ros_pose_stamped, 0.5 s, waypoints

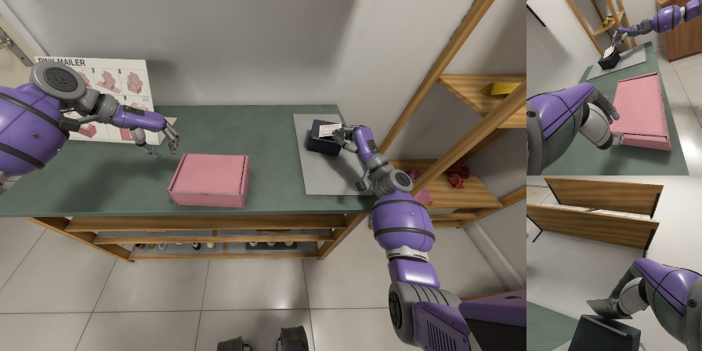R 611 -320 877, 84 37 -41, 46 -6 89, 0, tips 15 43 124, 17 53 125, 6 45 63, -10 43 56. L 576 205 911, -6 -4 -100, -33 94 -2, 24, tips 15 -28 124, 21 -66 125, 4 -66 125, -12 -67 122. Base. Head -9 52. Camera 173 -11 1267, 61 -9 -78, -15 -99 0
right_pose: {position: {x: 0.6109, y: -0.3198, z: 0.8770}, orientation: {x: 0.540, y: 0.642, z: 0.489, w: 0.239}}
right_gripper: {position: 0.0000}
right_thumb: {thumb_x: 0.0154, thumb_y: 0.0425, thumb_z: 0.1236}
right_index: {index_x: 0.0174, index_y: 0.0532, index_z: 0.1254}
right_middle: {middle_x: 0.0061, middle_y: 0.0449, middle_z: 0.0628}
right_ring: {ring_x: -0.0099, ring_y: 0.0426, ring_z: 0.0561}
left_pose: {position: {x: 0.5759, y: 0.2051, z: 0.9109}, orientation: {x: 0.167, y: -0.985, z: 0.016, w: 0.033}}
left_gripper: {position: 0.0237}
left_thumb: {thumb_x: 0.0148, thumb_y: -0.0276, thumb_z: 0.1241}
left_index: {index_x: 0.0211, index_y: -0.0663, index_z: 0.1252}
left_middle: {middle_x: 0.0040, middle_y: -0.0664, middle_z: 0.1251}
left_ring: {ring_x: -0.0125, ring_y: -0.0671, ring_z: 0.1217}
base: {forward: 0.0000, left: 0.0000, turn_left: 0.000}
head: {pan: -0.149, tilt: 0.901}

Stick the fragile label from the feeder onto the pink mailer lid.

right_pose: {position: {x: 0.6136, y: -0.3127, z: 0.9323}, orientation: {x: 0.626, y: 0.606, z: 0.477, w: 0.113}}
right_thumb: {thumb_x: 0.0160, thumb_y: 0.0515, thumb_z: 0.1207}
right_index: {index_x: 0.0179, index_y: 0.0432, index_z: 0.1213}
right_middle: {middle_x: 0.0061, middle_y: 0.0448, middle_z: 0.0627}
right_ring: {ring_x: -0.0099, ring_y: 0.0427, ring_z: 0.0561}
left_pose: {position: {x: 0.5759, y: 0.2049, z: 0.9109}, orientation: {x: 0.167, y: -0.985, z: 0.016, w: 0.033}}
left_gripper: {position: 0.0240}
left_thumb: {thumb_x: 0.0149, thumb_y: -0.0273, thumb_z: 0.1242}
left_index: {index_x: 0.0210, index_y: -0.0665, index_z: 0.1253}
left_middle: {middle_x: 0.0040, middle_y: -0.0666, middle_z: 0.1251}
left_ring: {ring_x: -0.0125, ring_y: -0.0670, ring_z: 0.1217}
base: {forward: 0.0001, left: -0.0002, turn_left: 0.000}
